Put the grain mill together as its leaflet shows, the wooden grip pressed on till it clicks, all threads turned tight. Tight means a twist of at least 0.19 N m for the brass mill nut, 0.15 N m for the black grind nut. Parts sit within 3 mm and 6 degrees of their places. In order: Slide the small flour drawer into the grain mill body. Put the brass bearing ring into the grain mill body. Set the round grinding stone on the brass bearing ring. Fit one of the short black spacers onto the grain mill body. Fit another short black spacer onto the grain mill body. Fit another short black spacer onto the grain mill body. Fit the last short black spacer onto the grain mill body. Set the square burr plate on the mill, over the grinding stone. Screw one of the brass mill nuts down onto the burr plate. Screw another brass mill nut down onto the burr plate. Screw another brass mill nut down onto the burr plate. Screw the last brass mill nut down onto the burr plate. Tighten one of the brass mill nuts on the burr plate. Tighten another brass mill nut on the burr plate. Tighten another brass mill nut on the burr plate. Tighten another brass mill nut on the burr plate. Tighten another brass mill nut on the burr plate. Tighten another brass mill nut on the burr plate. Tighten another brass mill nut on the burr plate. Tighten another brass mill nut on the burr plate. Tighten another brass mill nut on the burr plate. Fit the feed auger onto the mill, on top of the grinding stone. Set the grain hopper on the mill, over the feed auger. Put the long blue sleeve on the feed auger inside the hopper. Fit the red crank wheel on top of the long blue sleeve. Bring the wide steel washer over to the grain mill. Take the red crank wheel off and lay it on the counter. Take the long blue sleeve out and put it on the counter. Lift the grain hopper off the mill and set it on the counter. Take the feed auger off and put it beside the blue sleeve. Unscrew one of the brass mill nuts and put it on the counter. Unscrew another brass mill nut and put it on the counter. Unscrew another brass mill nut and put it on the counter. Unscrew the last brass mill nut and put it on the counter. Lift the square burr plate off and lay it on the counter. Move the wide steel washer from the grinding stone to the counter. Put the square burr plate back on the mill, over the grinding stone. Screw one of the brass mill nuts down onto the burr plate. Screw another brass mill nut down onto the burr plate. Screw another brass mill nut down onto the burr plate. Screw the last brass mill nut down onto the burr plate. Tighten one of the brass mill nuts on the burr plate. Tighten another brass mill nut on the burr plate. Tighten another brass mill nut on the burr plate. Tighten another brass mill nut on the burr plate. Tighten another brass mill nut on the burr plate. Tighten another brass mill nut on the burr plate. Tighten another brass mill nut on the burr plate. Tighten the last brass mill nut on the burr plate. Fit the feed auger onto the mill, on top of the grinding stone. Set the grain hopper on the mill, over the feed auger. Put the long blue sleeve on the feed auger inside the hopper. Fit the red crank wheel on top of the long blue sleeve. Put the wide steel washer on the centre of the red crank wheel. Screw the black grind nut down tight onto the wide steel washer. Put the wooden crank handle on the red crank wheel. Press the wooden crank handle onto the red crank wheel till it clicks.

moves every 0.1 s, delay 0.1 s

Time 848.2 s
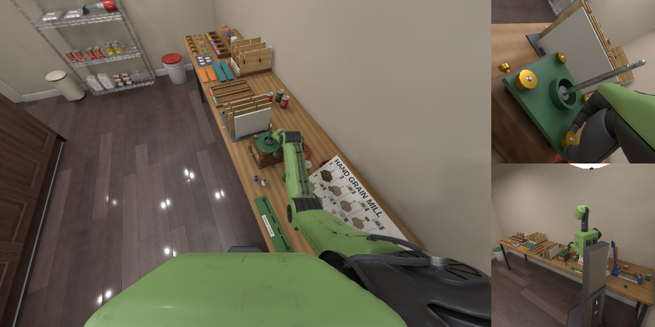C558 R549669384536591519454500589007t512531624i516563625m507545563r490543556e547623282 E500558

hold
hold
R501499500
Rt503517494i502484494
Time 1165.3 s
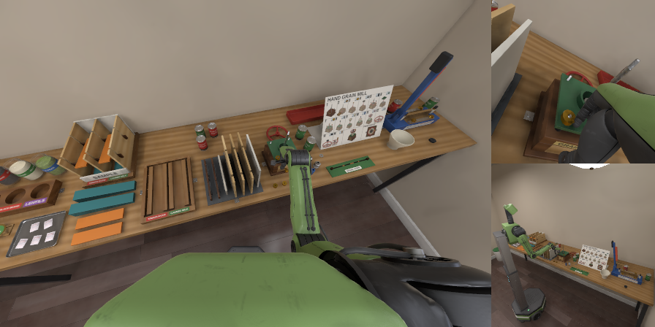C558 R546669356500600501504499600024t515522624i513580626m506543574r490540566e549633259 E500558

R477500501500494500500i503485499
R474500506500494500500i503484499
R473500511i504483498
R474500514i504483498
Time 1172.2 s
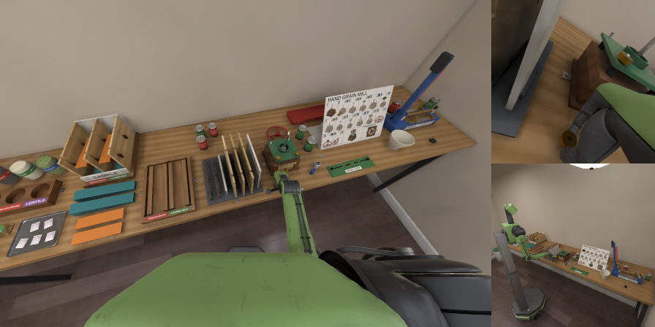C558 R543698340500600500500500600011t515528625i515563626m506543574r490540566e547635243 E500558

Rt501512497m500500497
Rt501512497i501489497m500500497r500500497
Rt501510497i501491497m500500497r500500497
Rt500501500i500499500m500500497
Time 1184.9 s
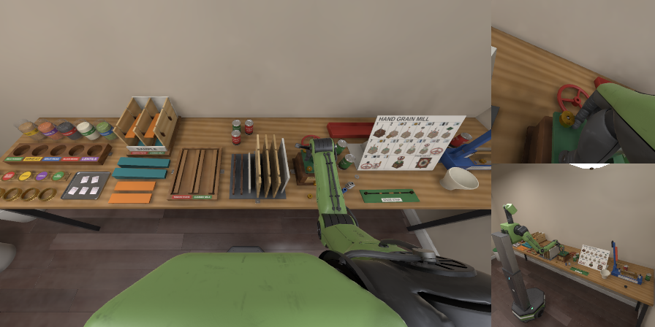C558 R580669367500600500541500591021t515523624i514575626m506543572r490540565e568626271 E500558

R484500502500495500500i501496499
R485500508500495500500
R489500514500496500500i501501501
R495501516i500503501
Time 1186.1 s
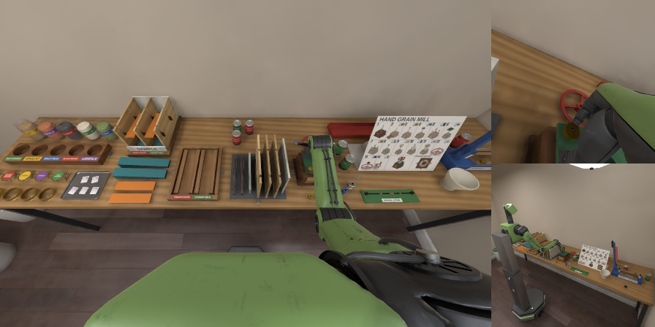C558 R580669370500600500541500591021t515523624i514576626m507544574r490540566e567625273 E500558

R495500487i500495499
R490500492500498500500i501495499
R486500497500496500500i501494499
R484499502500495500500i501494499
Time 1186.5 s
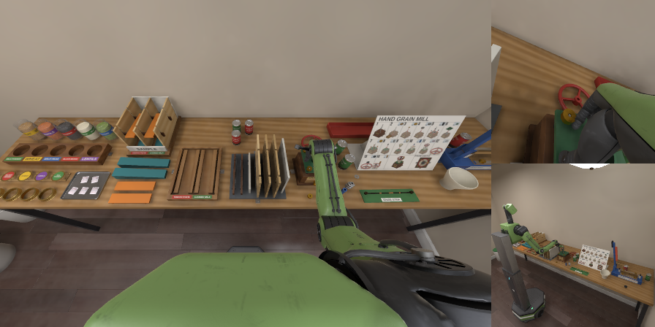C558 R579669366500600500541500591021t515523624i514574625m507544574r490540566e568626270 E500558

R482499509500495500500i501497500
R486500515500496500500i500501501
R492501517500497500500i500504501
R502502515500499500500i500506501
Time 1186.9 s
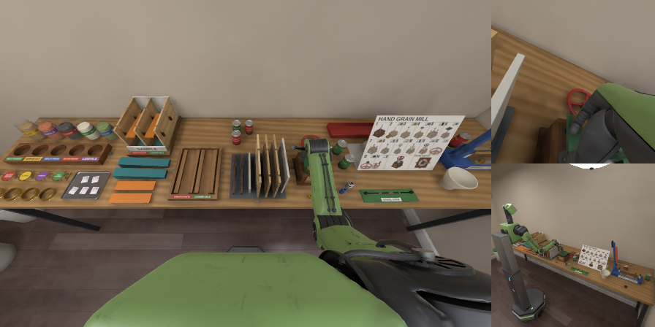C558 R574669368500600500535500594016t515523624i515565624m507544574r490540566e565626272 E500558

R509501511500501500500
R513500506500503500500i500504500
R515499501500504500500i499504501
R516499495500505500500i498503500
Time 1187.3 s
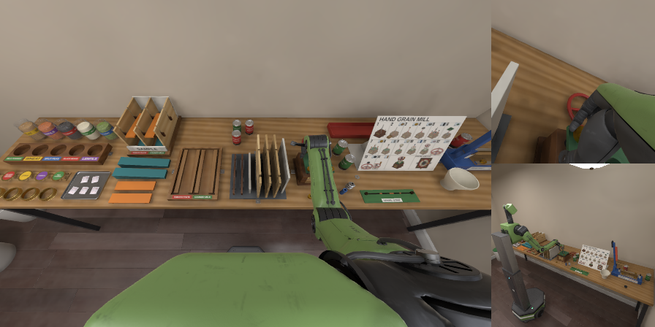C558 R575669373500600500536500593018t515523624i517569625m507544574r490540566e565624276 E500558

R515500489500505500500
R510500485i498497499
R501500484i499495500
R493499488i500495500
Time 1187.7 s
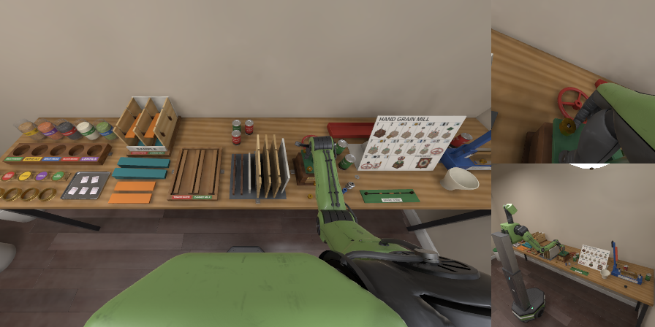C558 R580669369500600500541500591021t515523624i514575625m507544574r490540566e567625273 E500558

R489500492500498500500i501497500
R487500497500496500500
R484500502500495500500i501496499
R483500509500495500500i501498500
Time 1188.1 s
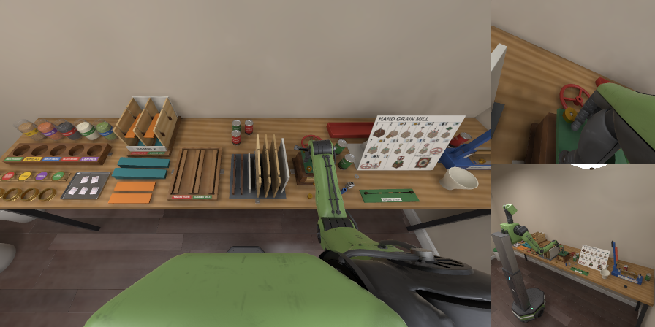C558 R577669366500600500539500592018t515523624i514569625m507544574r490540566e566627270 E500558

R485500515500496500500
R493501517i500505501
R502502516i500507501
R509501511500501500500i500506501
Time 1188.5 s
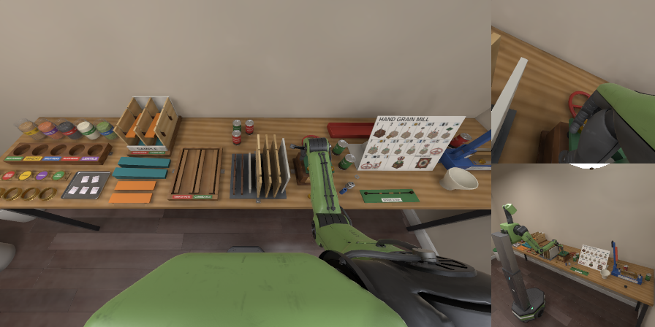C558 R574669370500600500534500594017t515523624i516566625m507544574r490540566e565625274 E500558

R513500506500503500500i499506501
R514499500500504500500i499505500
R515500495500505500500i498502500
R513500490500505500500
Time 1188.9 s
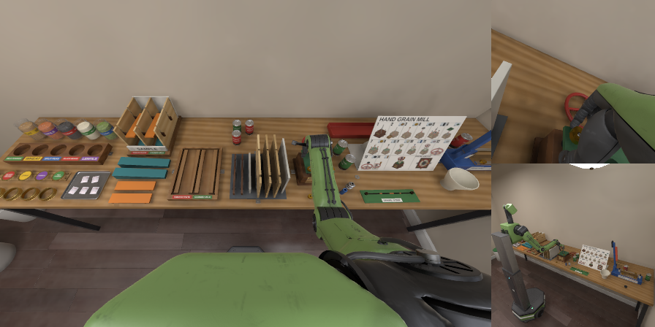C558 R578669372500600500538500592022t515523624i516576626m507544574r490540566e567624275 E500558

R509500486i499496500
R501500486i500495499
R495500488i500495499
R489499492500498500500i501495499
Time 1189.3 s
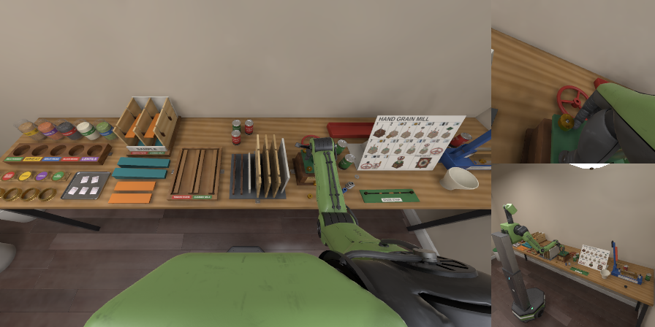C558 R580669368500600500541500591021t515523624i514574625m507544574r490540566e568626271 E500558

R486500496499496500500i501495500
R485500502499495500500
R484500509500495500500
R487500514500496500500
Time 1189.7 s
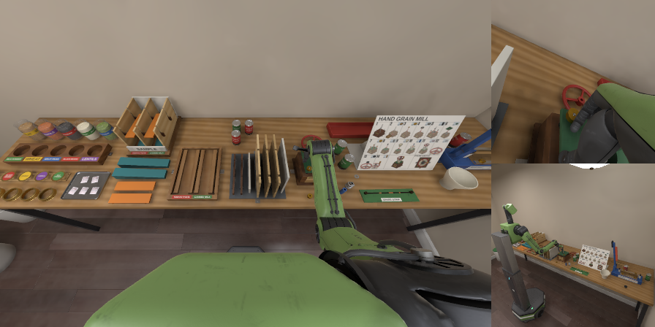C558 R575669366500600500537500593017t515523624i515566625m507544574r490540566e565627271 E500558

R494501516500497500500i500505501
R502502515500500500500i500506501
R509501511i500507501
R513500506500503500500i500506501
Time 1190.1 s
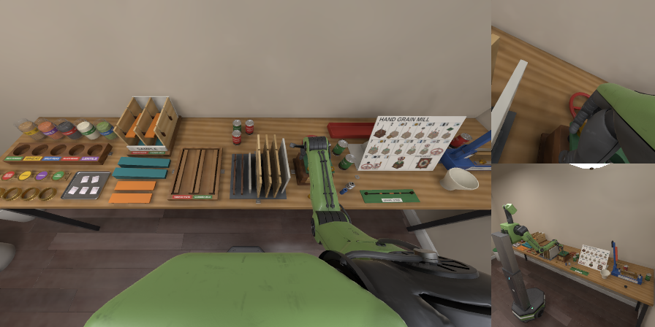C558 R574669371500600500534500594017t515523624i516567625m507544574r490540566e565625274 E500558

R515499501500504500500i499505500
R516500495500505500500i498503500
R514500490500505500500
R508500486i499496499
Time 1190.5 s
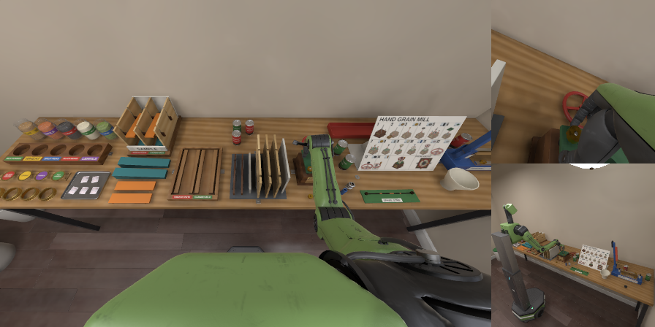C558 R579669372500600500539500592022t515523624i515576626m507544574r490540566e567624275 E500558

R501500485
R494500488i500495499
R490500492500498500500i501495500
R486500497500496500500i501495500
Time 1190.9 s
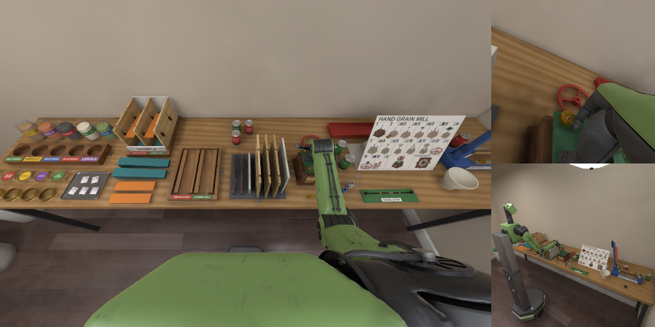C558 R580669367500600500541500591020t515523624i514573625m507544574r490540566e568626271 E500558

R485500502500495500500
R484500509500495500500
R487500514500496500500
R493501516i500504501
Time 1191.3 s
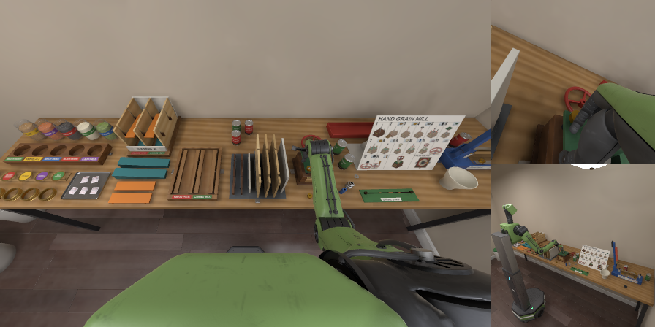C558 R575669367500600500536500593016t515523624i515565624m507544574r490540566e565627271 E500558

R502501515i500506501
R509500511500501500500i500506501
R512500507500503500500i499506501
R509500503
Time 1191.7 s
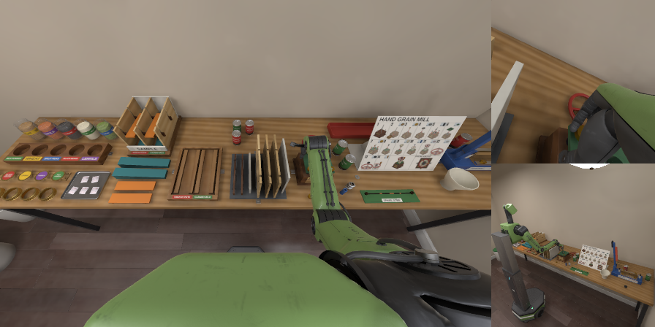C558 R575669372500600500535500594018t515523624i516569625m507544574r490540566e565625275 E500558

hold
R504500499
R502500499i499499499
R501500499i499497499
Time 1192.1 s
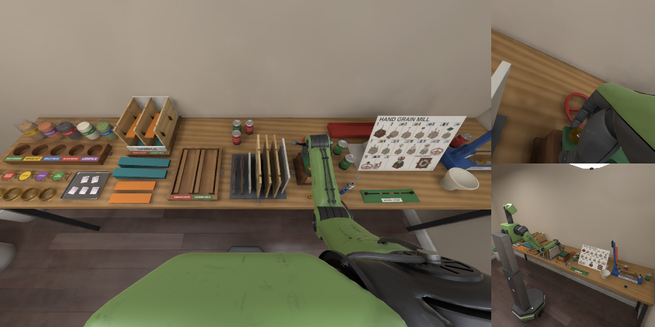C558 R577669373500600500537500593021t515523624i515575626m507544574r490540566e565624276 E500558

R505500497500502500500i499496499
R510499494500504500500i500495500
R510499490500504500500
R507500486499503500500i501493499
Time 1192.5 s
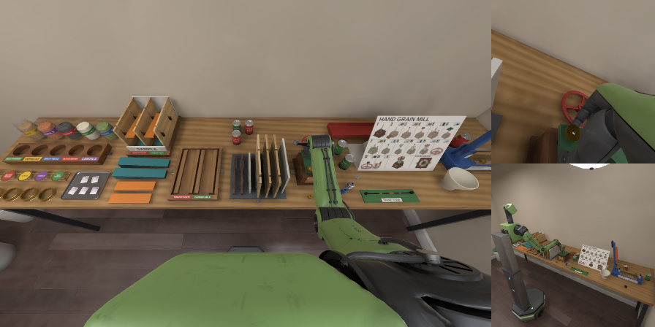C558 R579669372500600500539500592021t515523624i514575626m507544574r490540566e567624275 E500558

R501500485i501493499
R495500487500500500500i501493499
R489500492500498500500
R486500497500496500500
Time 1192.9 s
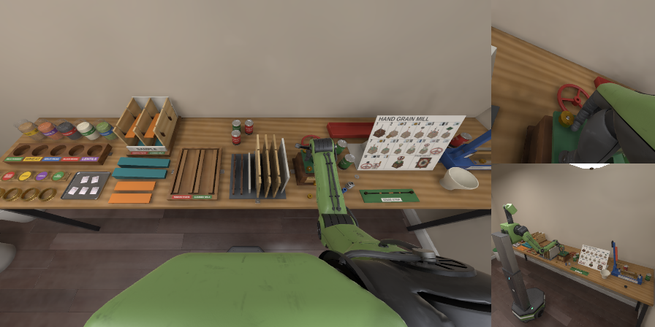C558 R580669367500600500541500591019t515523624i515570625m507544574r490540566e568626271 E500558

R484500503500495500500
R485500509500495500500
R488500514500496500500i500504501
R494501516500497500500i500506501
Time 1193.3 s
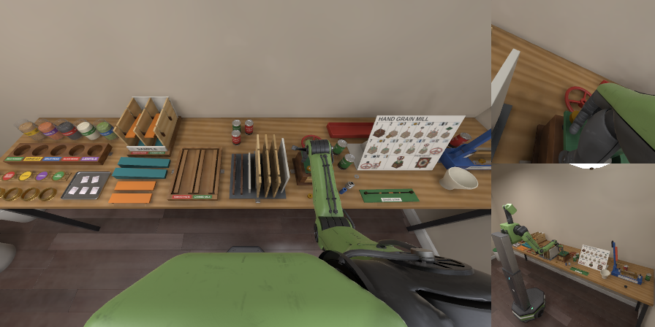C558 R575669367500600500536500593016t515523624i515564624m507544574r490540566e565627271 E500558

R502501514500499500500i500507501
R508500512500501500500i499508501
R513500507500503500500i499509501
R516500502500505500500
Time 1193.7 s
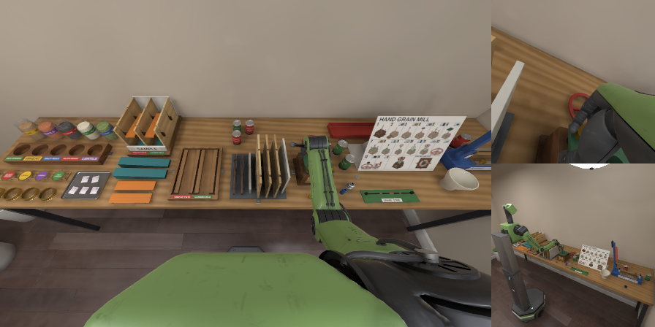C558 R575669372500600500535500594017t515523624i516567625m507544574r490540566e565625275 E500558

R516501495500505500500i498505500
R514500490500505500500i498500500
R507500486i499498500
R501500486i500496500
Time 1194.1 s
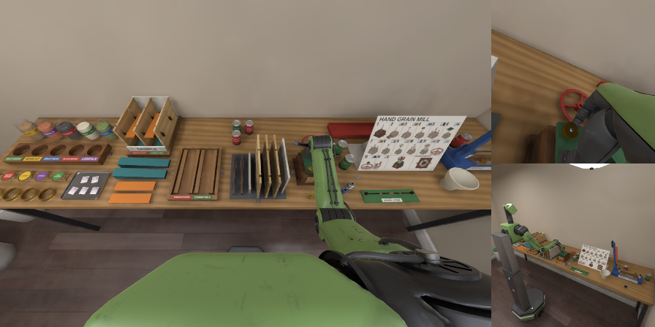C558 R580669371500600500541500591022t515523624i514577626m507544574r490540566e567624274 E500558

R495499488i501495500
R490500492500498500500i501494499
R486500497500496500500i501494499
R484500502500495500500
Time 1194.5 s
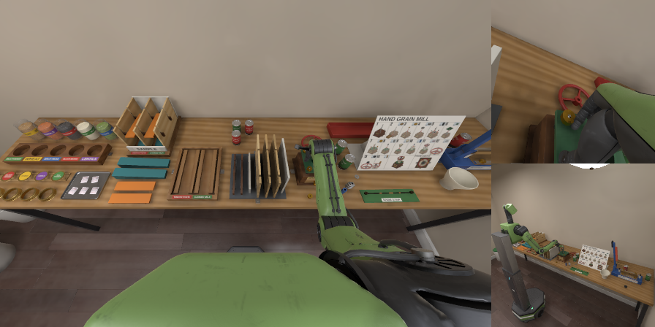C558 R578669366500600500540500592020t515523624i514572625m507544574r490540566e567627269 E500558

R484500509500495500500
R487501514500496500500i501501501
R494501516i501504501
R502501515i500506501
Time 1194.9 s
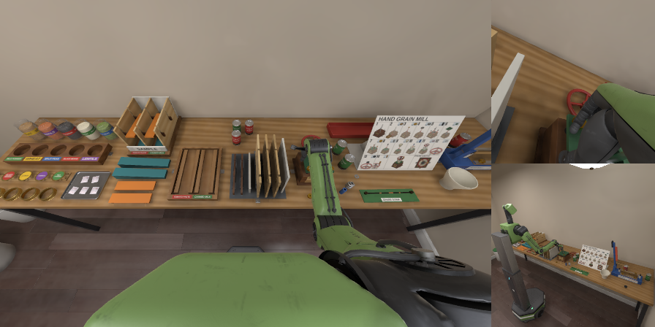C558 R574669368500600500535500594016t515523624i516565624m507544574r490540566e565626272 E500558

R508500512500501500500i499505501
R513500507500503500500i499505501
R515500501500504500500i499504501
R516500495500505500500i498503500
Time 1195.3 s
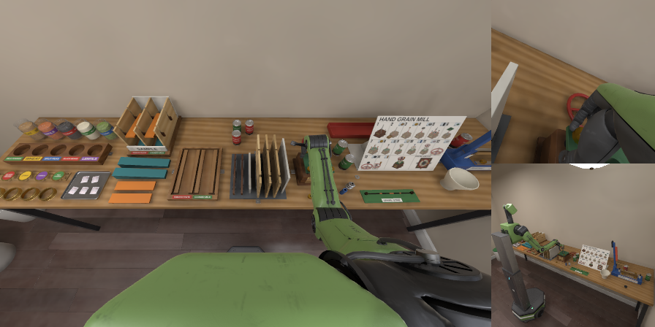C558 R575669373500600500536500593019t515523624i516571626m507544574r490540566e565624276 E500558

R514500489500505500500i498499500
R508500486i499496499
R500500485
R494500487i500496499
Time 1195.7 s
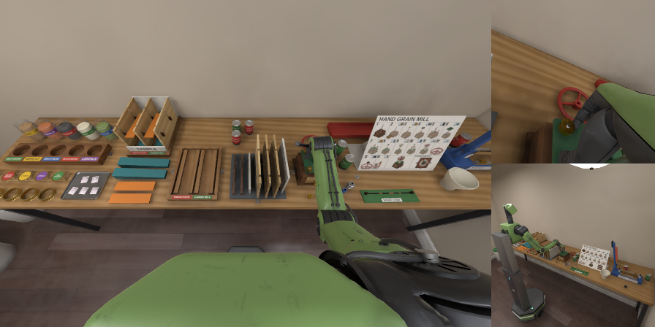C558 R580669370500600500541500591021t515523624i514575626m507544574r490540566e567625273 E500558

R490500492500498500500i501495499
R487500497500496500500i501496500
R485500503499495500500
R484500509500495500500
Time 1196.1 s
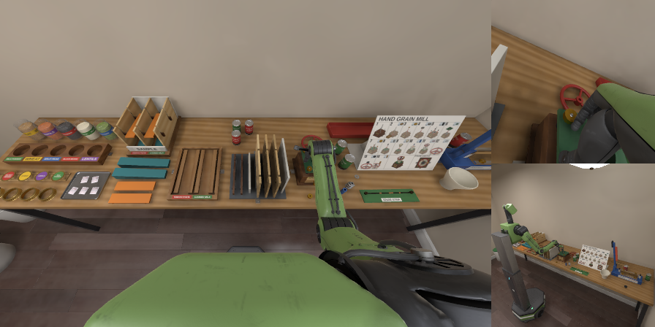C558 R578669366500600500539500592019t515523624i514570625m507544574r490540566e567627269 E500558

R487500514500496500500
R493501516500497500500i500505501
R502501515500499500500i500506501
R509500512500501500500i500505500
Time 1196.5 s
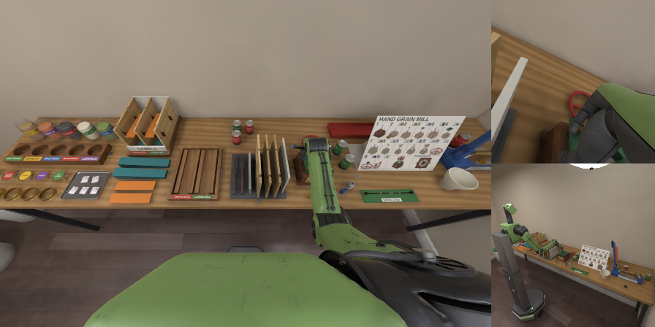C558 R573669370500600500534500594017t515523624i515567625m507544574r490540566e565626273 E500558

R513500506500503500500i499505500
R515500500500505500500
R515500494500505500500
R514500490500504500500
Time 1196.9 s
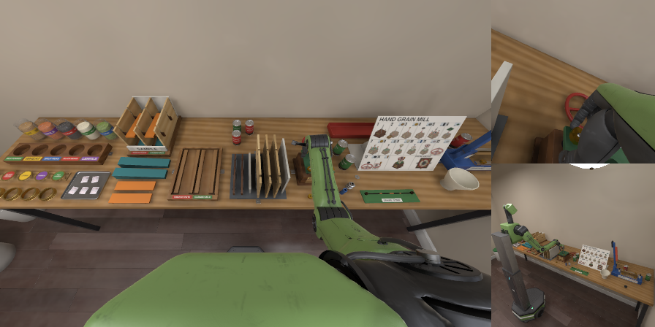C558 R577669373500600500537500593021t515523624i516574626m507544574r490540566e566624276 E500558

R508500486500503500500i499496500
R502500485i500495500
R495499487499500500500i500494500
R490499491500498500500i501494499
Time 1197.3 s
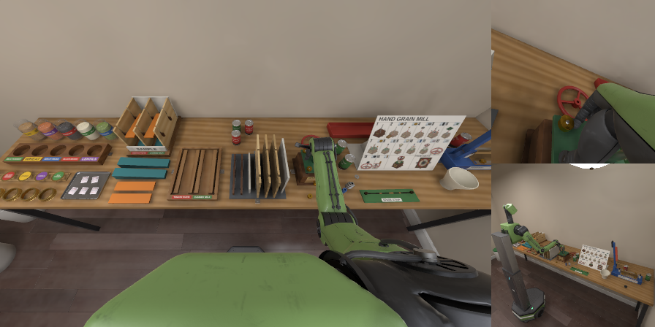C558 R580669368500600500542500591021t515523624i514574626m507544574r490540566e568625272 E500558

R486500497500496500500
R484501502500495500500i501495499
R484500508500495500500
R487500514500496500500
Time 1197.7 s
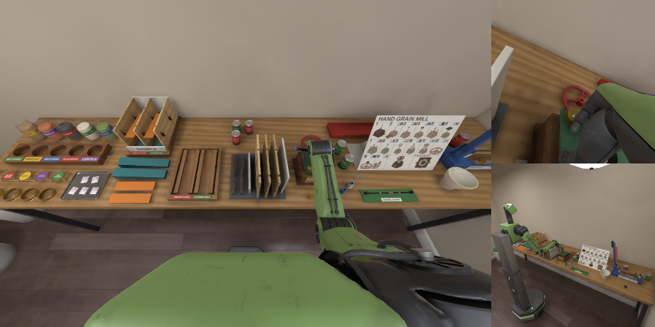C558 R576669366500600500538500593017t515523624i515567624m507544574r490540566e566627270 E500558

R494501517i500504501
R502501515i500505501
R509500510500501500500
R513500506500503500500i500506501
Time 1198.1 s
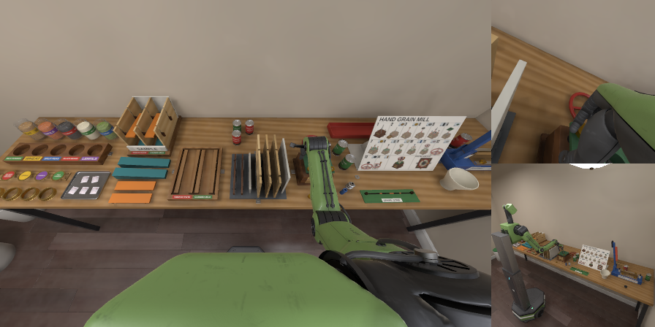C558 R574669371500600500534500594017t515523624i516567625m507544574r490540566e565625275 E500558

R515500501500504500500i499506501
R517500495500505500500i498505501
R515500489500505500500i498500500
R509500485
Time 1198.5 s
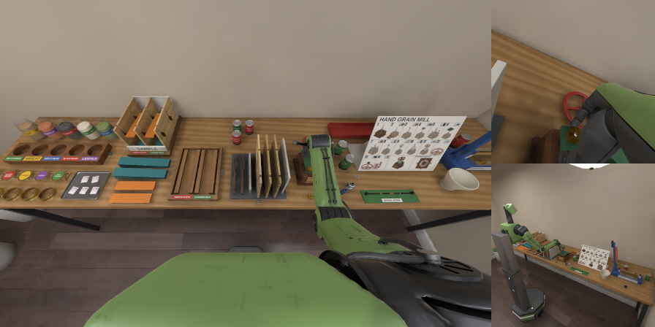C558 R579669372500600500540500592021t515523624i515576626m507544574r490540566e568624274 E500558

R500500485i500496499
R494500488i500496499
R490500492500498500500i500495499
R486500497500496500500i501495500
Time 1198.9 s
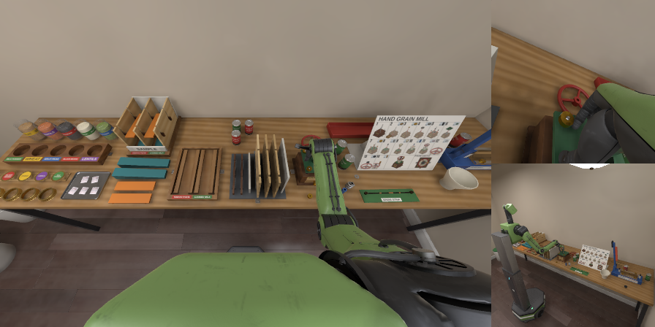C558 R580669367500600500541500591021t515523624i514574626m507544574r490540566e568626271 E500558

R485500502500495500500
R484500509500495500500
R487500514500496500500
R493501516i500504501
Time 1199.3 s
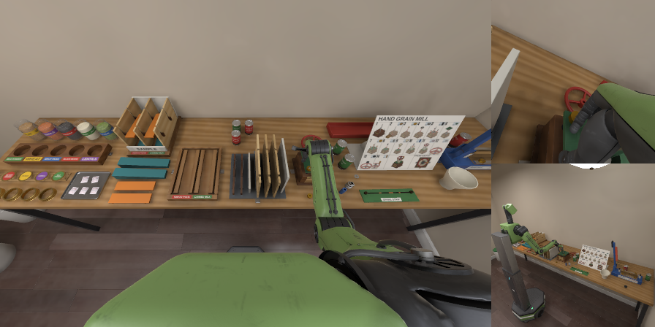C558 R574669368500600500535500594017t515523624i515566625m507544574r490540566e565626272 E500558

R502501514i500506501
R509500511500502500500
R513500506500503500500i499505500
R515500502500504500500
